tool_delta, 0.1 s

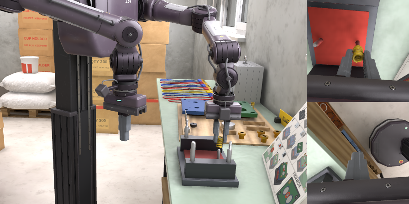R -68 325 851, 0 100 0, -86 0 51, 0. L 233 385 1013, 0 100 -1, 100 0 -2, 19. Base. Camera 491, 1 26 97, 100 -3 0

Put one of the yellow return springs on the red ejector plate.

R500500500500500500501 L499500512500500500491 B500500500
